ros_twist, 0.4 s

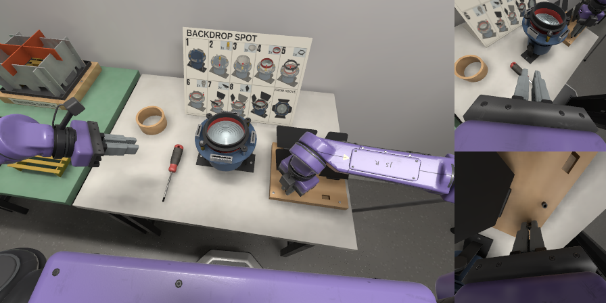R 368 -160 808, 0 0 -100, -80 -60 0, 8. L 386 269 964, 40 -66 -64, -86 -51 0, 12. Base. Head 4 59. Camera 117 5 1416, 51 4 -86, 8 -100 0

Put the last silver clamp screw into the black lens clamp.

right_twist: {linear: {x: 0.003, y: 0.003, z: 0.040}, angular: {x: 0.00, y: 0.00, z: 0.00}}
right_gripper: {position: 0.007}
left_twist: {linear: {x: 0.000, y: 0.000, z: 0.000}, angular: {x: 0.00, y: 0.00, z: 0.00}}
left_gripper: {position: 0.012}
cmd_vel: {linear: {x: 0.000, y: 0.000}, angular: {z: 0.000}}
head: {pan: 0.00, tilt: 0.00}
